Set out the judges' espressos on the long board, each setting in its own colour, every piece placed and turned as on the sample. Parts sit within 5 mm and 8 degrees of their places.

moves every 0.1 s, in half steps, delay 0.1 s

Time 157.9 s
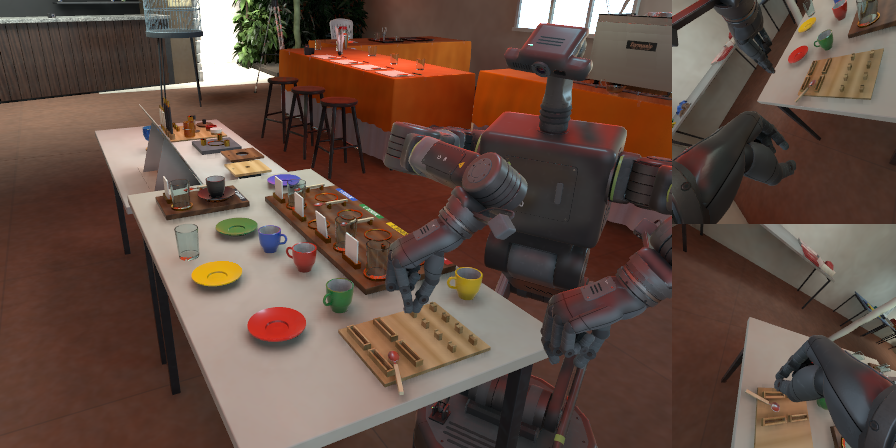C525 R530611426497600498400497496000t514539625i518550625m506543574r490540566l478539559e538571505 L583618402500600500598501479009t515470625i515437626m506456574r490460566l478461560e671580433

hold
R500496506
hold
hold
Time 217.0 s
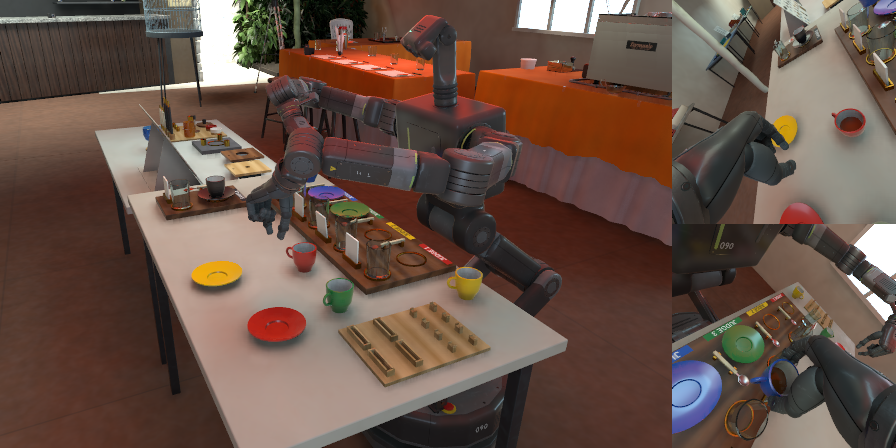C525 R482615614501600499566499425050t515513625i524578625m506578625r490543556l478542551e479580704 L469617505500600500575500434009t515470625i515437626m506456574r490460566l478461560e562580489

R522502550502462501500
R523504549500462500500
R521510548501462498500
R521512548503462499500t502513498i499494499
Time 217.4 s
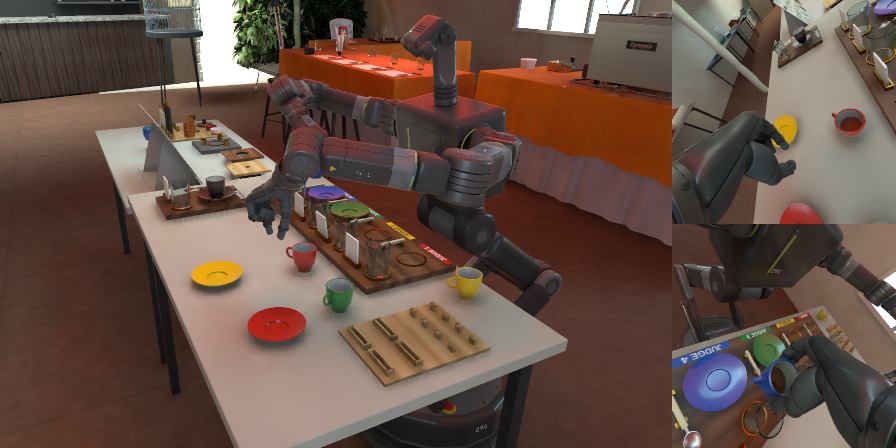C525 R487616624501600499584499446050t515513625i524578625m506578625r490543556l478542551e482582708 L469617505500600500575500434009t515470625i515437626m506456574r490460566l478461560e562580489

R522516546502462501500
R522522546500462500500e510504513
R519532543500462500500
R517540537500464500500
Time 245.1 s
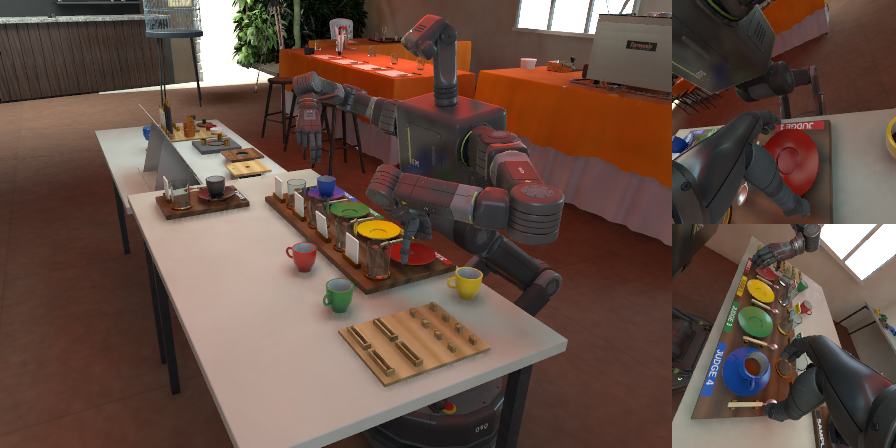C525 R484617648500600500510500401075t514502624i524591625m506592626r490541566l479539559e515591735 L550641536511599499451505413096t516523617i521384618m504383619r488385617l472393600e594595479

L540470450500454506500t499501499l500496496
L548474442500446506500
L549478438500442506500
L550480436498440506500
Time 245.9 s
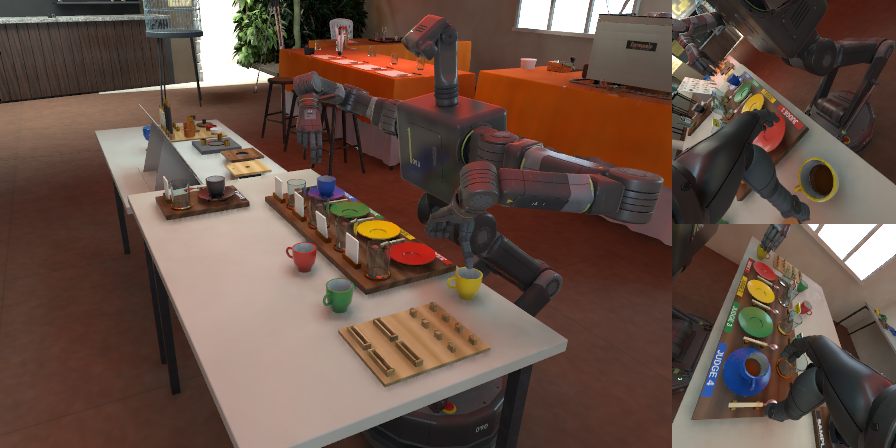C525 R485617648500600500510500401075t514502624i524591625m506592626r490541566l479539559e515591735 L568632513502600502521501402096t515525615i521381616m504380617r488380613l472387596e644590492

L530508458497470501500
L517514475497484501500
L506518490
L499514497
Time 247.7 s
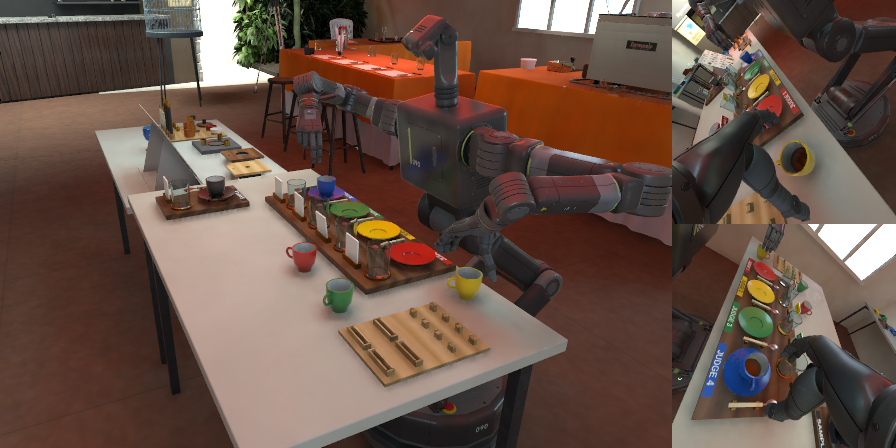C525 R485617648500600500510500401075t514502624i524591625m506592626r490541566l479539559e515591735 L574636504500600500543500410096t515525616i522382617m504381617r488382614l472387596e655590500

Lt500489505i501510505m502511506r502567453l507572478
Lr502537455l505551455
Lr501508476l503519463
Lr501501491l501501482
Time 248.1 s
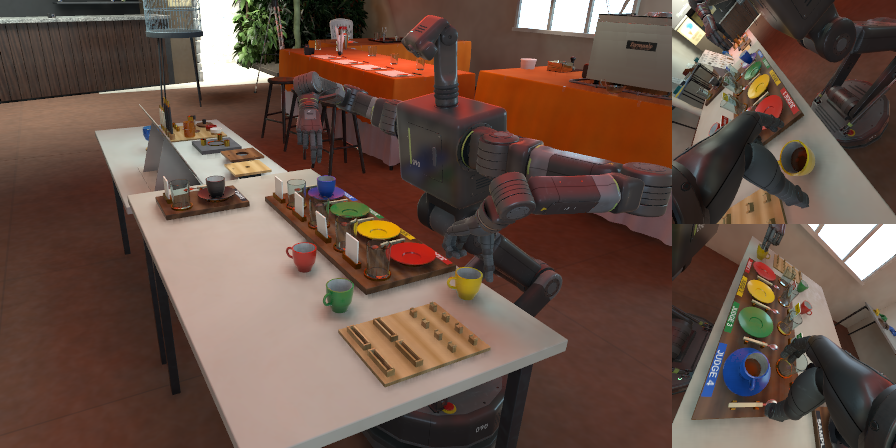C525 R485617648500600500510500401075t514502624i524591625m506592626r490541566l479539559e515591735 L574636504500600500543500410096t516514622i523393623m506391624r489458583l478454589e655590500

Lr500500495l501500498
Ll500500498
Lr500500498l500500498
Ll500500498
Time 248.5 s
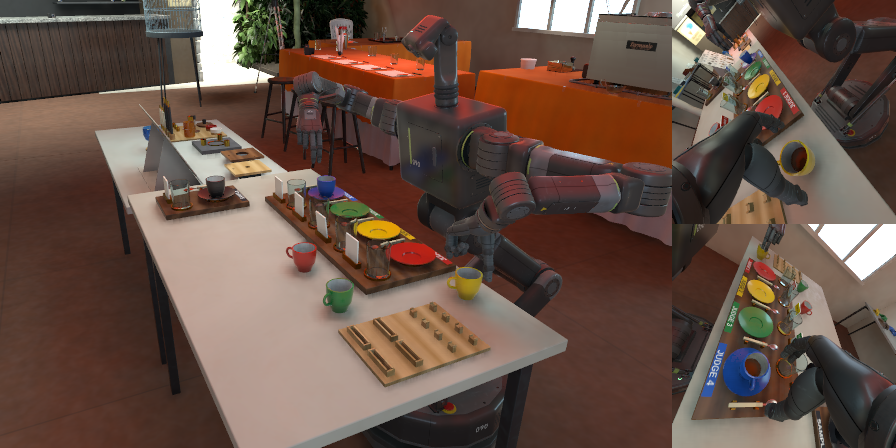C525 R485617648500600500510500401075t514502624i524591625m506592626r490541566l479539559e515591735 L574636504500600500543500410096t515512623i523394624m506393625r490460567l479461561e655590500

hold
Ll500500499
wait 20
L497510501500498500500t500490502i500508502m500504501
L497524501t500488502i500510502m500510501
L500530500m500512500
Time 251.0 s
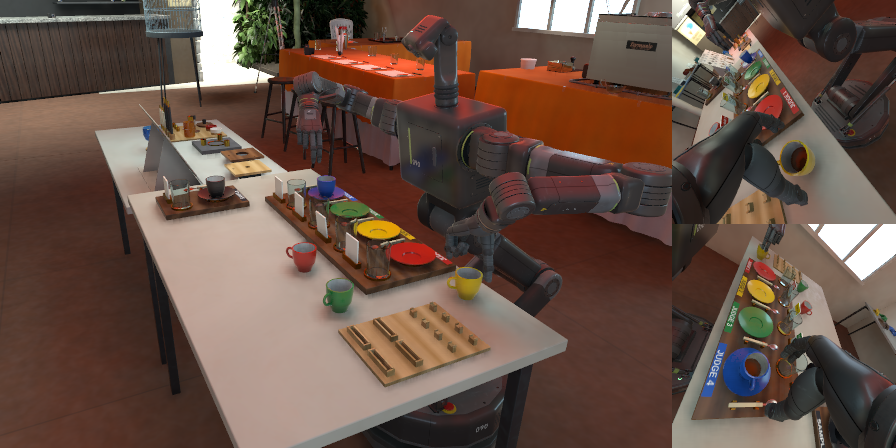C525 R485617648500600500510500401075t514502624i524591625m506592626r490541566l479539559e515591735 L574636505500600500544500410096t515510623i523396624m506394625r490460566l478461560e655590500

L500528500t499494500i500505500m500510499
L498522499i500503500m500504500
L498516499i500503500m500502500
L498508499
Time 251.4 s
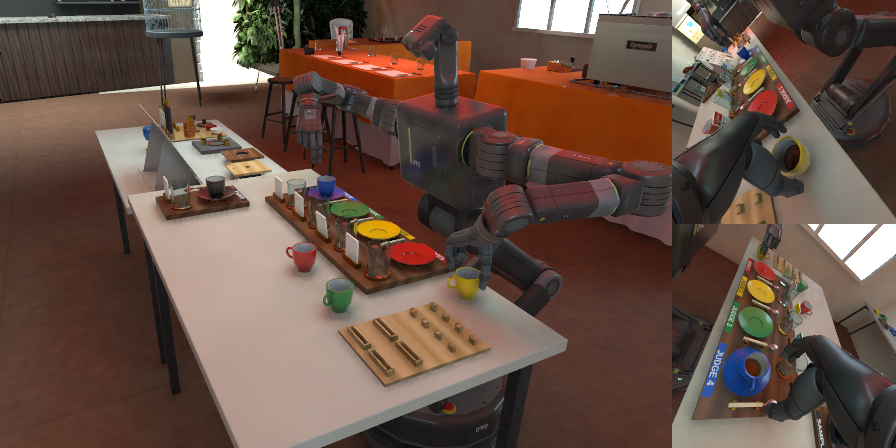C525 R485617648500600500510500401075t514502624i524591625m506592626r490541566l479539559e515591735 L574642505500600500544500410079t515499624i523405626m506406625r490460566l478461560e655589501

hold
hold
Lt500496500m500503500
L498500499t500494500i501503499m500505500
Lt500494500m500505500
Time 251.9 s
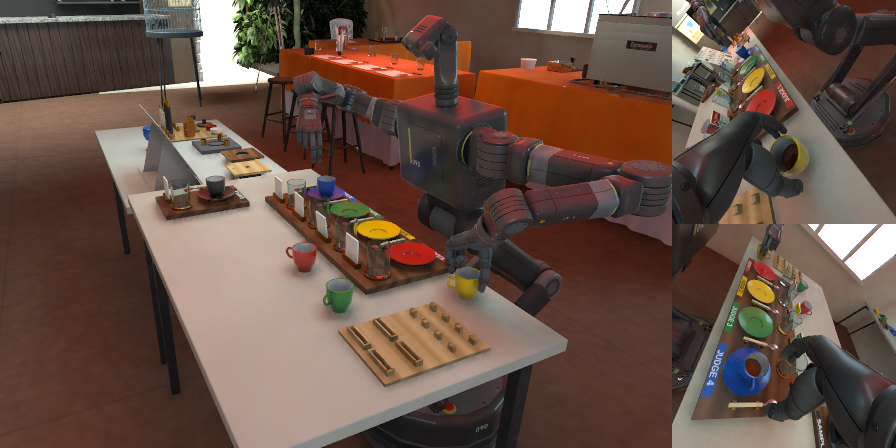C525 R485617648500600500510500401075t514502624i524591625m506592626r490541566l479539559e515591735 L574643505500600500544500410075t515498624i523407626m506408625r490460566l478461560e655589500

Lt500494500i500504500m500505500
L500500500t500495500i500506500m500505500
Lt500495500i500506500m500505500
Lt500495500i500505500m500505500
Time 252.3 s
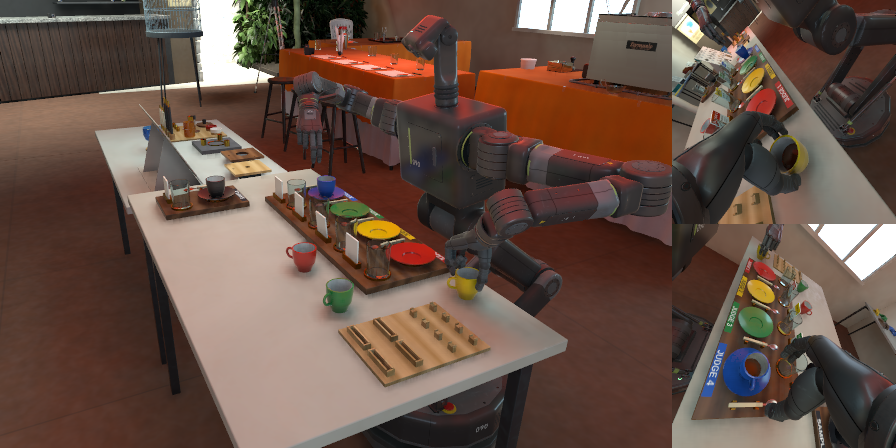C525 R485617648500600500510500401075t514502624i524591625m506592626r490541566l479539559e515591735 L574644505500600500544500410060t515490624i524414625m506415625r490460566l478461560e655589500

Li500505500m500505500
Lt500496500i500505500m500505500
Lt500501500i500505500m501500500
Lt501500500i500501500m500501500
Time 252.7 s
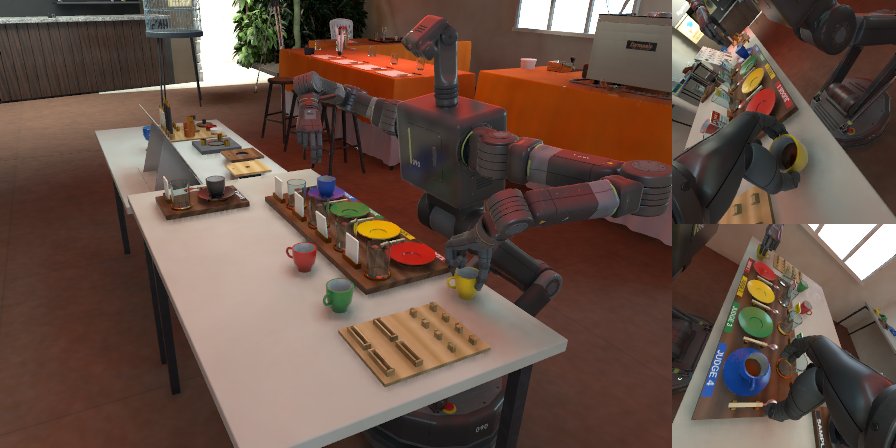C525 R485617648500600500510500401075t514502624i524591625m506592626r490541566l479539559e515591735 L574644505500600500544500410053t515487624i524420625m506420625r490460566l478461560e655589501

Lt501495500i500501500m500502499r500500499
Lt501489499i499503500m500505499r500500497l501499498
Lt501487499i499505500m500506499
Lt500489499r500500497l501499497
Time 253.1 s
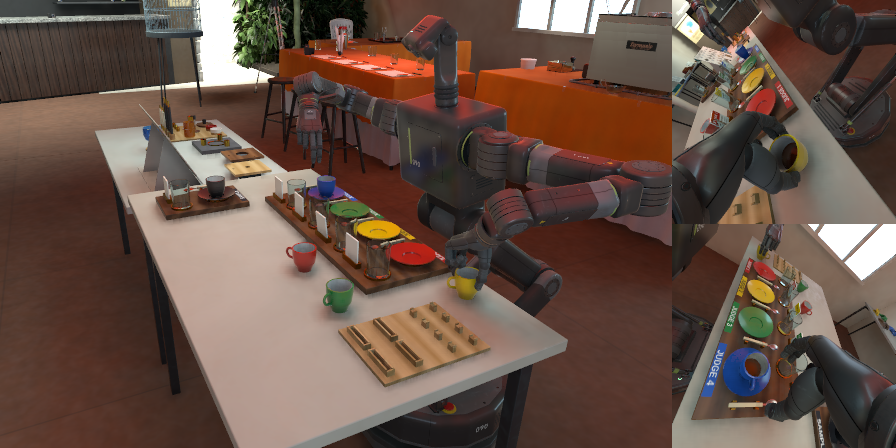C525 R485617648500600500510500401075t514502624i524591625m506592626r490541566l479539559e515591735 L574644505500600500544500410051t515486624i524420625m506420625r490460564l479461558e655589501

Lt500488499i500507499m500507499r500500497
Ll501500498
Lr500500497l500500498
L498498499i499505500m500506499l500500498
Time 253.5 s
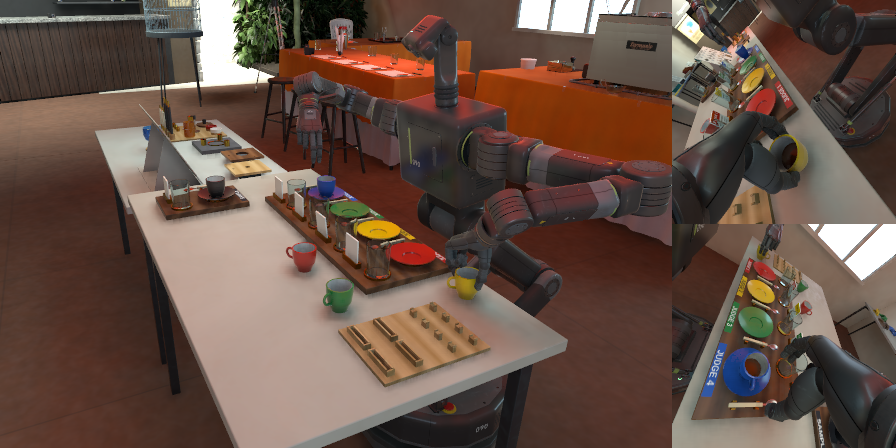C525 R485617648500600500510500401075t514502624i524591625m506592626r490541566l479539559e515591735 L574644505500600500544500410050t515486624i524421625m506421625r490460561l479460556e655589501

L498488499
L497476503501502498500r500499497l500499498
L489462515501506498500
L479452530500514500500
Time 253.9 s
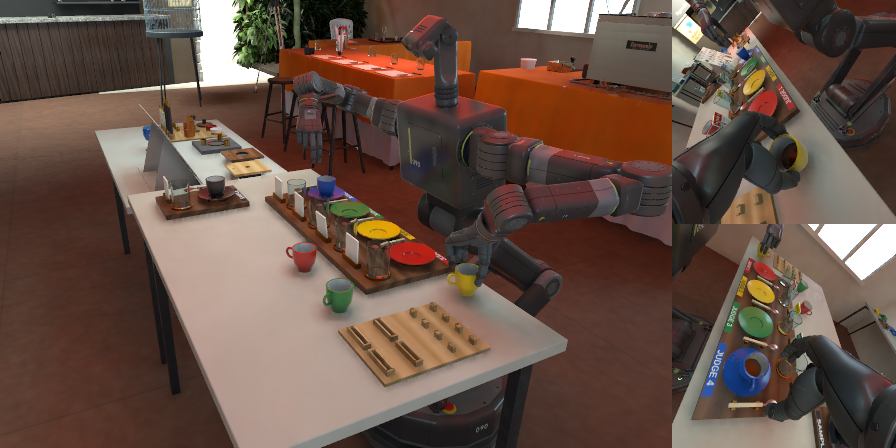C525 R485617648500600500510500401075t514502624i524591625m506592626r490541566l479539559e515591735 L574641505500600500543500410050t515486624i524421626m506421625r490460558l478460553e655589500

L468454545500526500500r500499499l500499498
L459462557500534500500
L456472564500538500500
L455480566500538500500r499499499
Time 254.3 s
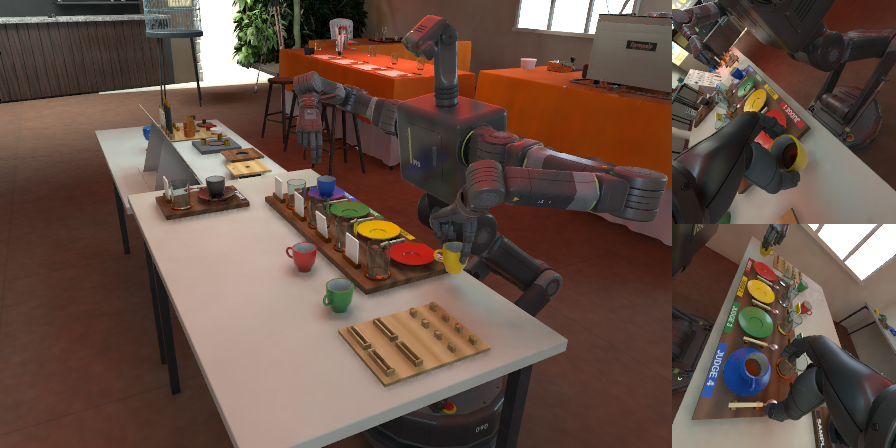C525 R485617648500600500510500401075t514502624i524591625m506592626r490541566l479539559e515591735 L567632515500600499524499403050t515486624i524421626m506421625r490459557l478458551e647590494

L455486566502538501500
L455490568502540501500
L455494568500538500500
L455494568500538500500e383494469
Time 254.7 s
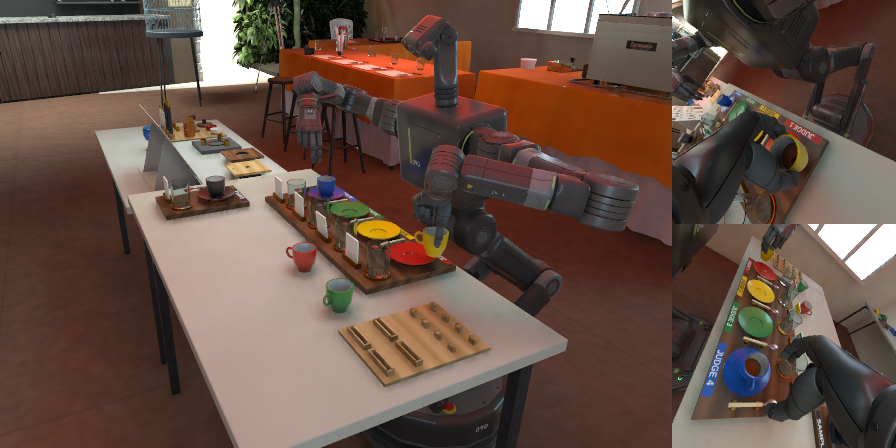C525 R485617648500600500510500401075t514502624i524591625m506592626r490541566l479539559e515591735 L558629530500600500496500400050t515486624i524421626m506421625r490458556l478458551e628590484

L455496568500538500500
L455496568502538501500
L455498568502540501500
R500498500 L455498566500540500500
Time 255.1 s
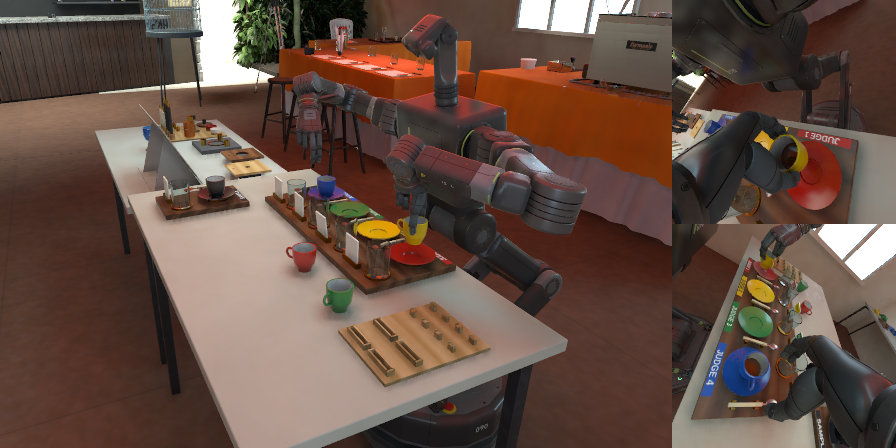C525 R484617648500600500510500401075t514502624i524591625m506592626r490541566l479539559e515591735 L548629544500600500468500405050t515486624i524421626m506421625r489458556l478458551e601590479

L455500568500538500500e371494520
L455500568502538501500e375492531
L457502567501538503500
L457504567499536502500
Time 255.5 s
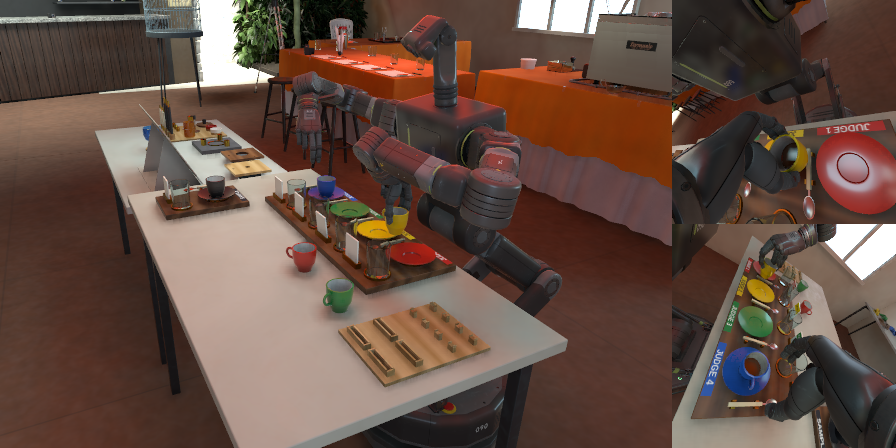C525 R484617648500600500511500401075t514502624i524591625m506592626r490541566l479539559e515591735 L538629559500600500442500418050t515486624i524421626m506421625r489458556l478458551e574589483

L460510561500530500500
L467514554502520501500
L480518533502510501500e458506528
L491518516
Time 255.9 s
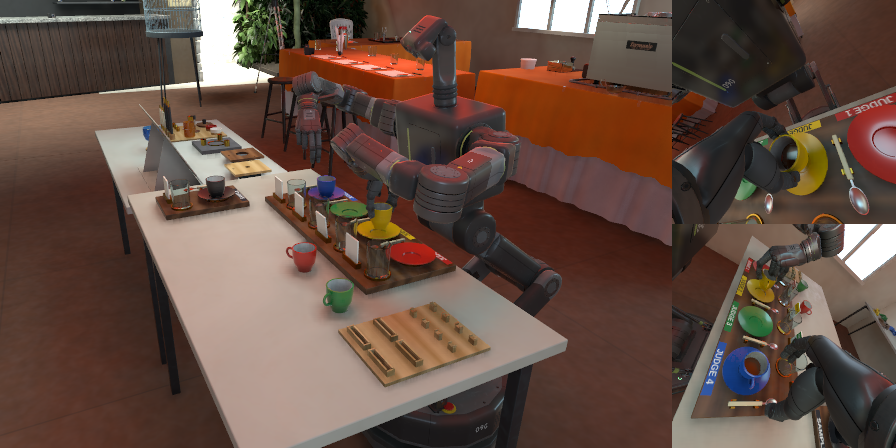C525 R484617648500600500510500401075t514502624i524591625m506592626r490541566l479539559e515592735 L530632571500600500428500431050t515486624i524421626m506421625r489458556l478458551e553591493

hold
L503502499
hold
hold
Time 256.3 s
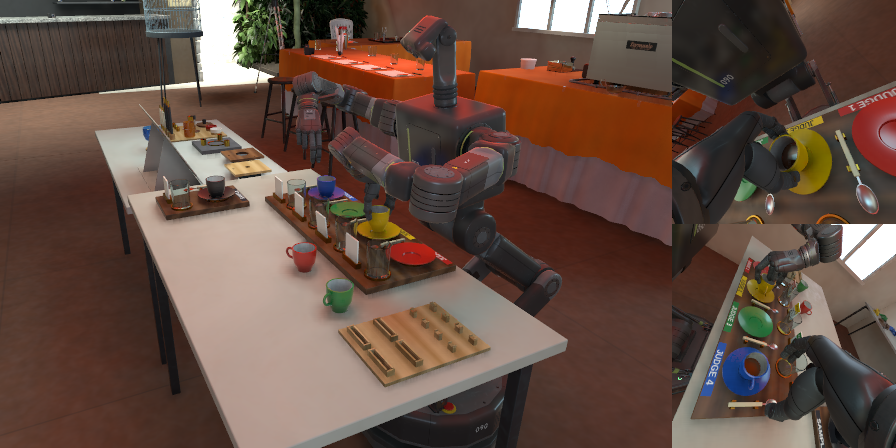C525 R484617648500600500511500401075t514502624i524591625m506592626r490541566l479539559e515592735 L529634572500600500427500432050t515486624i524421626m506421625r489458556l478458551e550591495

hold
hold
hold
L505496498
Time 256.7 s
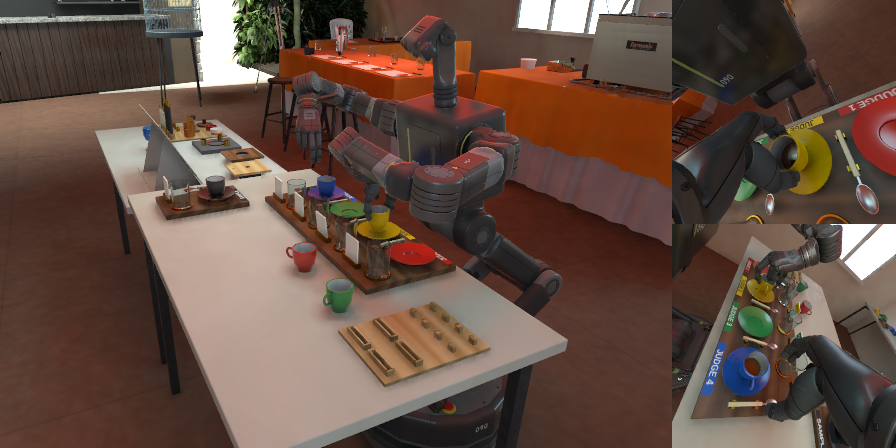C525 R484617648500600500511500401075t514502624i524591625m506592626r490541566l479539559e515592735 L529634572500600500427500431050t515486624i524421626m506421625r489458556l478458551e550591495

hold
hold
hold
L503500499
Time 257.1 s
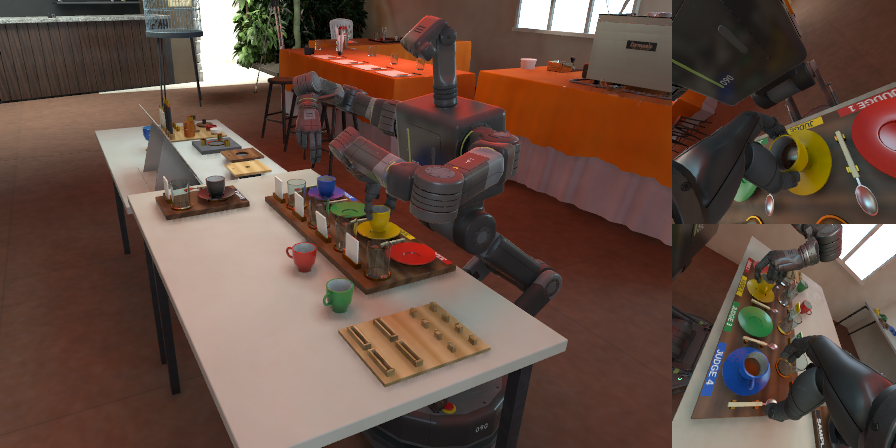C525 R484617648500600500510500401075t514502624i524591625m506592626r490541566l479539559e515592735 L529634572500600500427500431050t515486624i524421626m506421625r489458556l478458551e551591494

L503504499498502499500t499488498i500506499r500499500
L503508499
L503506499
L503506499
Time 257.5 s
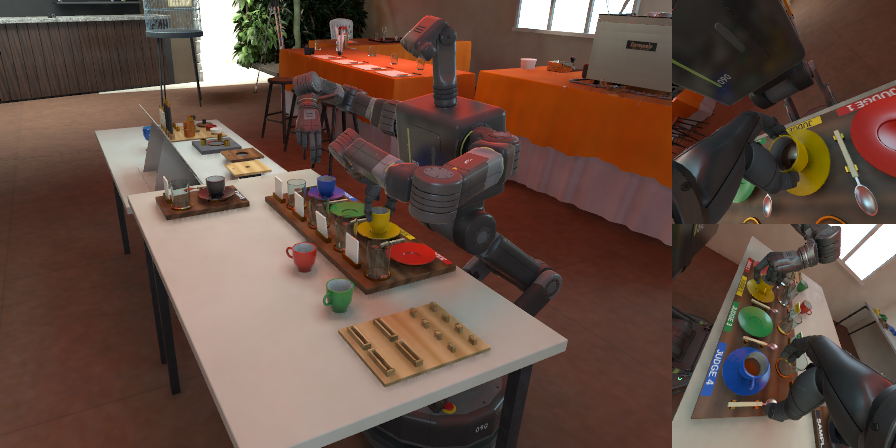C525 R484617648500600500510500401075t514502624i524591625m506592626r490541566l479539559e515592735 L530635572500600499427500432050t514486624i524421625m506421625r490457556l478458551e550592495

L503504499
L502504501
L502504501t502488499
hold
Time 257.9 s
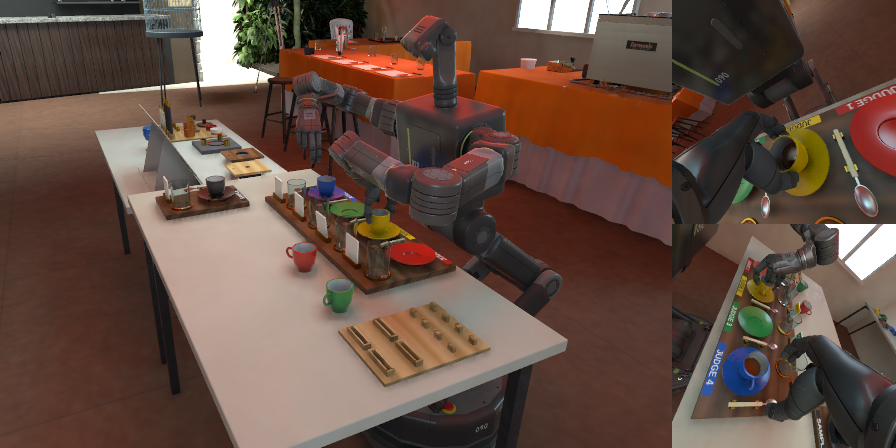C525 R484617648500600500510500401075t514502624i524591625m506592626r490541566l479539559e515592735 L530637572500600499427500432050t513486624i524421625m506421625r490457556l478458551e550593495

hold
hold
Lt500494500i500503500m500503500
Lt499500500i500501500m500501500
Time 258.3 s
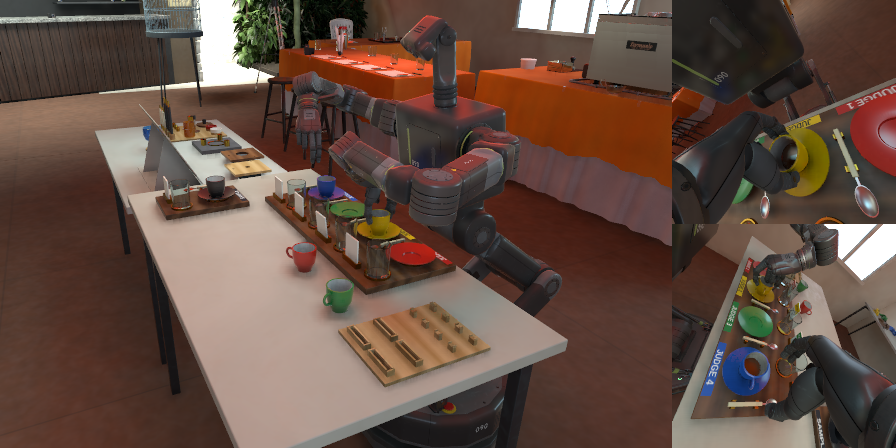C525 R484617648500600500510500401075t514502624i524591625m506592626r490541566l479539559e515592735 L530637572500600499427500432050t514486624i524421625m506421625r490457556l478458551e550593495

L501496498t500501500i500499500m500499500
Lt500501500i500498500m500498500
L503488499t500501500i500497500m500497500
L503478499t500502500i500497500m500497500
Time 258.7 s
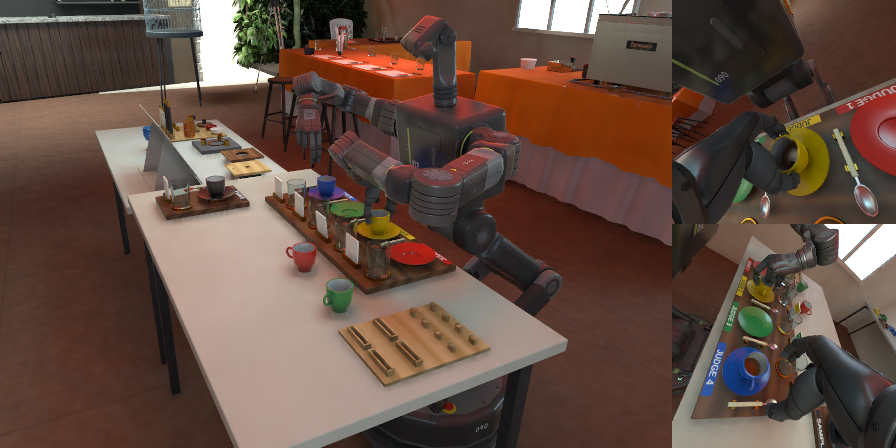C525 R484617648500600500510500401075t514502624i524591625m506592626r490541566l479539559e515592735 L529637572500600499427500432054t514488624i524419625m506419626r490457556l478458551e550593495

L501460498t500508500i500492500m500492500r500501502l500501503
L494448493500496500500t501510500i499490500m500490500r500502506e502468501
L479446478500488500500r500501505l501502506
L461458464500478500500l501501503
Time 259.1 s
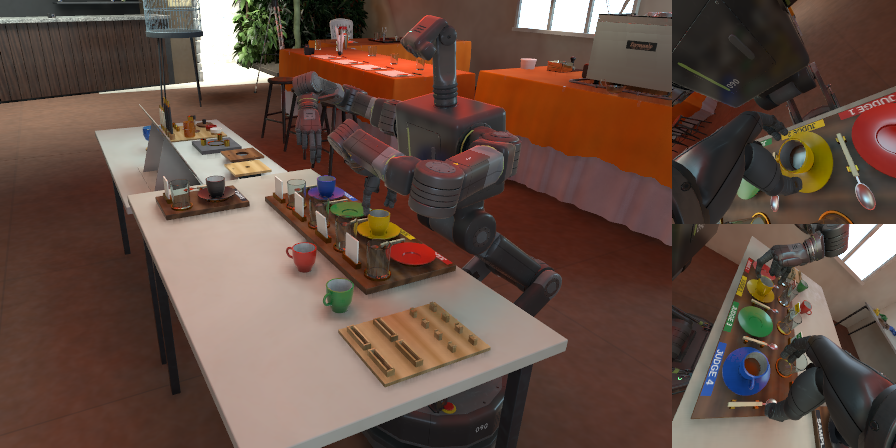C525 R484617648500600500510500401075t514502624i524591625m506592626r490541566l479539559e515591735 L528628571500600499428500431072t514497624i524410625m506410626r490459560l478459554e550589495

L447472454500470500500r500500502l500500503
L443480450500466500500r500500502l500500502
L442488448500464500500r500500502e521492487
L440492447500462500500r500500502e518492488
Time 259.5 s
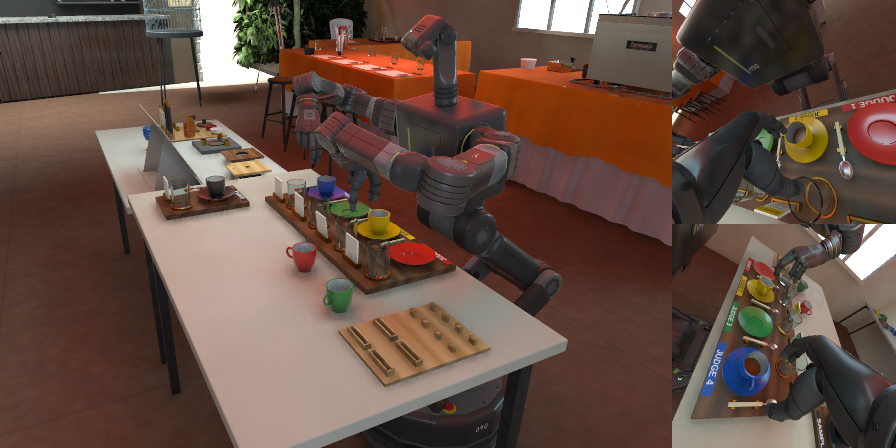C525 R484617648500600500511500401075t514502624i524591625m506592626r490541566l479539559e515591735 L517623562501600500445500416076t515499624i524408625m507408626r490459563l478460558e554586492

L441496450499464502500r500500502l501500501e515494491
L441498450499464502500e509498495
L442500448499464502500r500501501l501500501e509502495
L442504448499464502500r500501501e506504496
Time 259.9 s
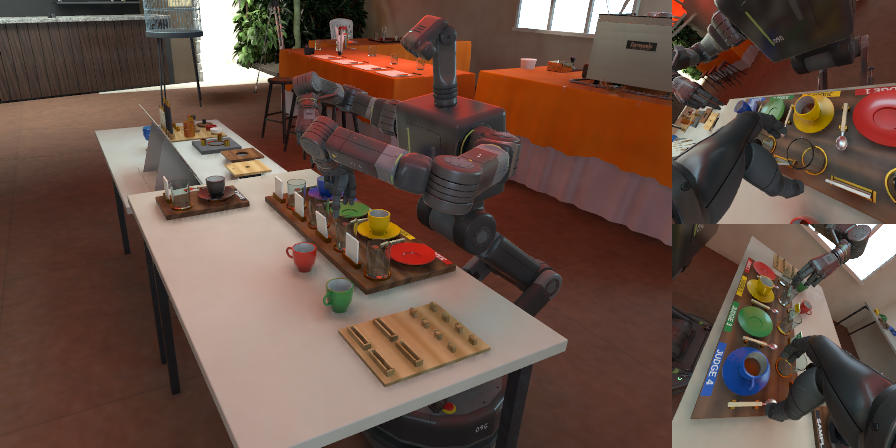C525 R484617648500600500511500401075t514502624i524591625m506592626r490541566l479539559e515591735 L505622552501600500467500406076t515499624i523408625m506408626r490459565l479460559e557585490

L442508448499464502500e503500499
L441512450499464502500e499502502
L444520451499464502500e497508501
L449530455499466502500e497512501
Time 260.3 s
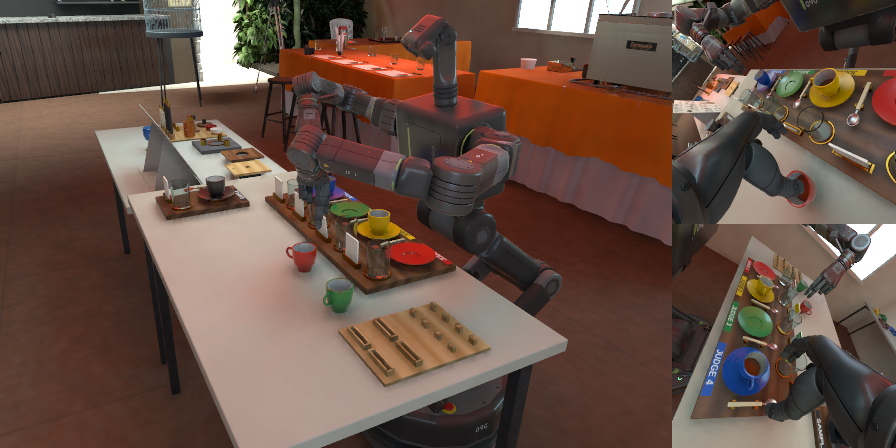C525 R484617648500600500510500401075t514502624i524591625m506592626r490541566l479539559e515591735 L491625540501600500496500400076t515499624i523408625m506408626r490460566l479460559e557586490

L462538467499472502500e498516499
L475542477499482502500e500518500
L490538487500490500500
L497522497
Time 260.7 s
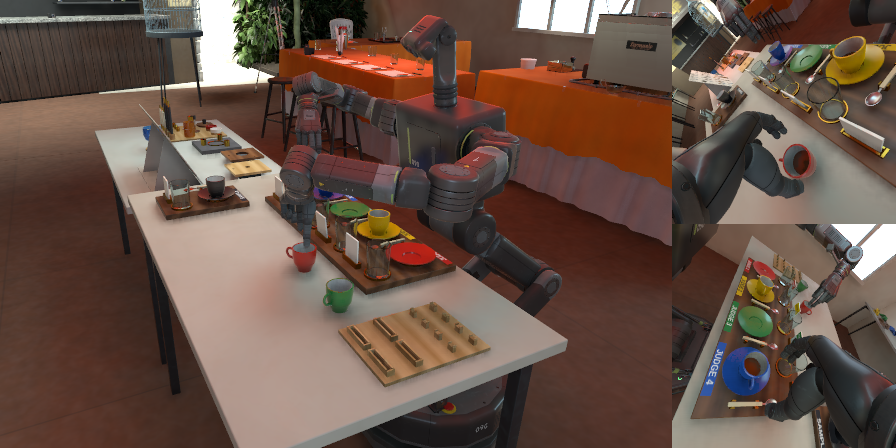C525 R484617648500600500510500401075t514502624i524591625m506592626r490541566l479539559e515591735 L483633533501600500514500401076t515499624i523408625m506408626r490460566l479460559e557589491

L503512499
hold
L503498499
hold
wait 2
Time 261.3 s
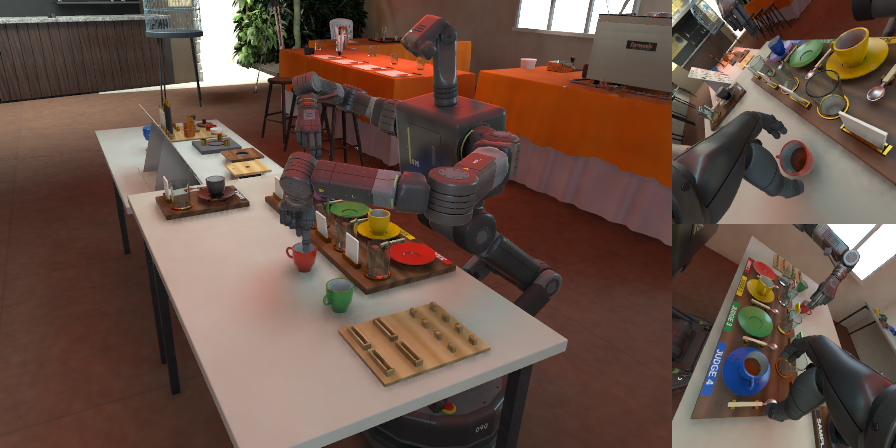C525 R484617648500600500510500401075t514502624i524591625m506592626r490541566l479539559e515591735 L483636533501600500515500401076t515499624i523408625m506408626r490460566l479460559e557591491

hold
hold
L504496502
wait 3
L503510499t500495500i500505500m500505500
L501522498501500503500
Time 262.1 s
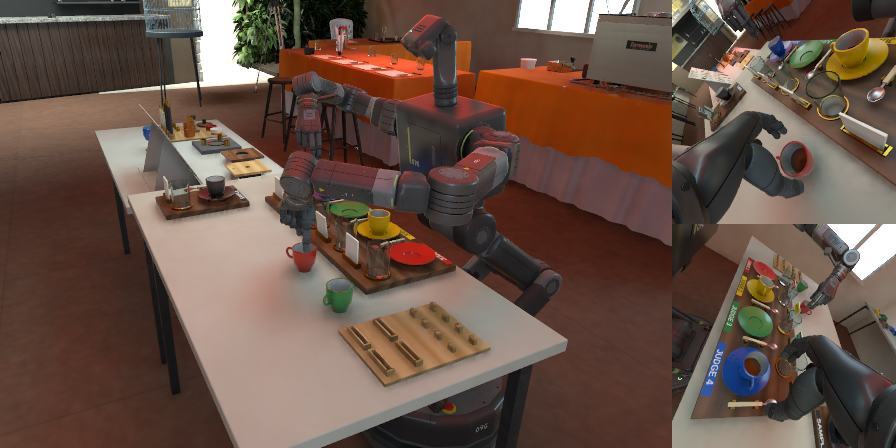C525 R484617648500600500510500401075t514502624i524591625m506592626r490541566l479539559e515591735 L483636534500600500515500401076t515499624i523408625m506408626r490460566l479460559e557591491

L501530498t500495500i500505500m500505500
L503528499t500495500i500505500m500505500
L503522499t500495500i500505500m500505500
L503516499t500495500i500505500m500505500
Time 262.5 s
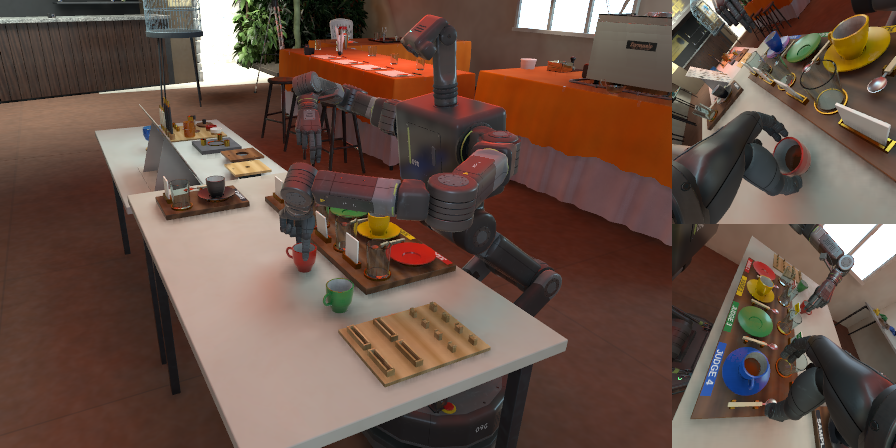C525 R484617648500600500510500401075t514502624i524591625m506592626r490541566l479539559e515591735 L482641534500600500515500401065t515494624i523414625m506414626r490460566l479460559e557594490

L503508499t500495500i500505500m500505500
L503502499t500495500i500505500m500506500
Lt500496500i500505500m500506500
Lt500501500i501500500m500506500
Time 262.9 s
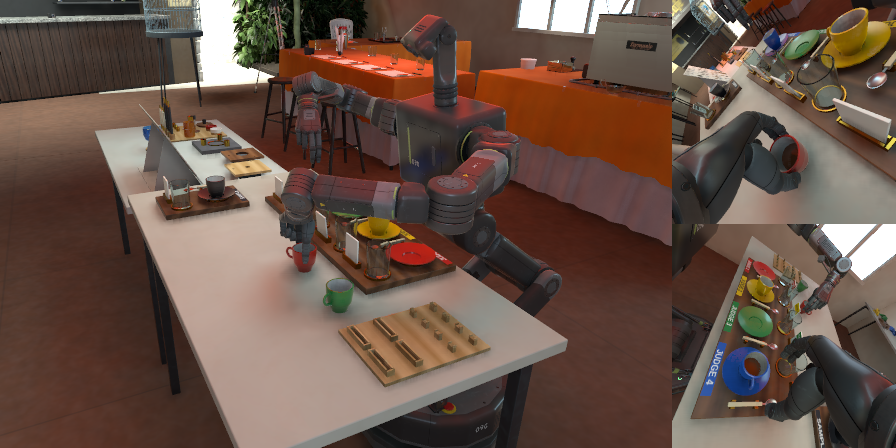C525 R484617648500600500510500401075t514502624i524591625m506592626r490541566l479539559e515591735 L482644533500600500515500401052t515488624i524421625m506421626r490460566l479460559e557595490

Lt500496500i500501500m500501499
Lt500491500i500503500m500502499r500500498l500500498
Lt501486498i499505499m500504498r500500497
Lt501488499l501500497
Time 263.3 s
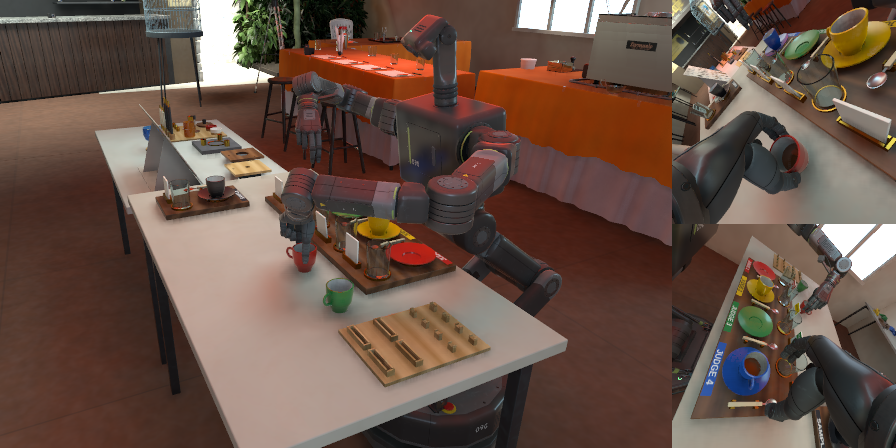C525 R484617648500600500510500401075t514502624i524591625m506592626r490541566l479539559e515591735 L482644533500600500515500401051t515488625i524421626m506422626r490460566l479460559e557595490

Lt501488498i499507499m500507498r500500497
Lt500488499m500507499r500500497l501499498
Ll500500498
Lr500500497l500500498
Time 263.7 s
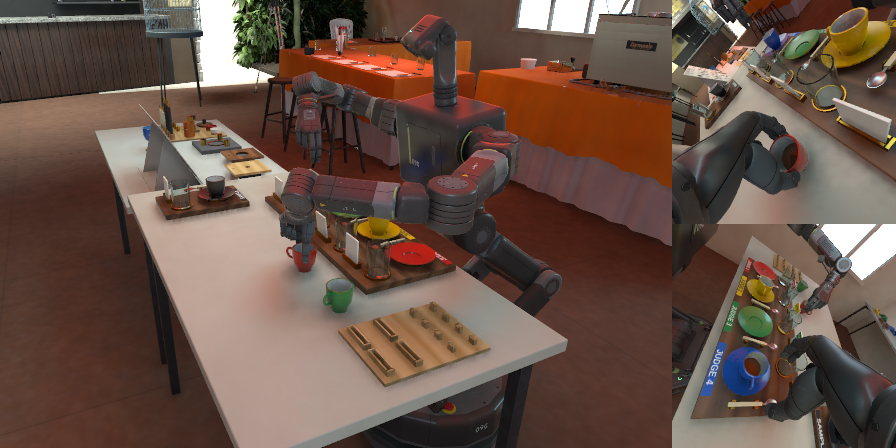C525 R484617648500600500510500401075t514502624i524591625m506592626r490541566l479539559e515591735 L482644533500600500515500401050t515486624i524421625m506422625r490460561l479460555e557595490

L502496501
L503488499r500499497l500499498
L504474500
L506452500500502500500e501472498
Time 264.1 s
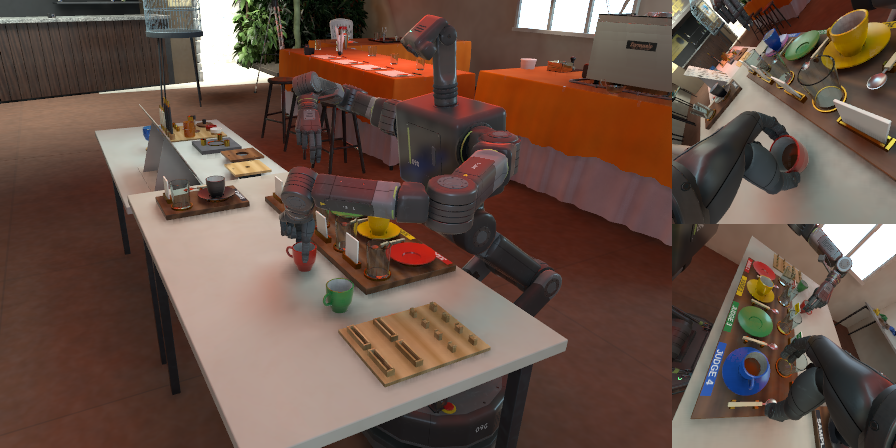C525 R484617648500600500510500401075t514502624i524591625m506592626r490541566l479539559e515591735 L482643533500600500515500401050t515487624i524422625m506422625r490460558l479459553e557595490

L513434501500508500500r500499498l500499498e498464499
L528418501500518500500e501462498
L544410503500524500500e510464496
L568420504500528500500t501487499r500498499e527470487
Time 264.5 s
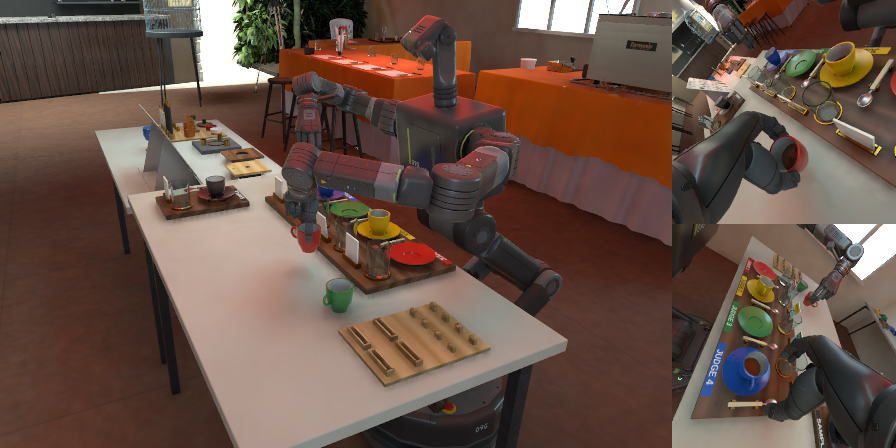C525 R484617648500600500511500401075t514502624i524591625m506592626r490541566l479539559e515592735 L486628534500600500506500400050t515487624i524422625m506422625r490459556l478458551e558589490

L589438504500530500500e541478480
L604464504501530498500e554490475
L610480506501530498500e563496474
L612498507500530500500
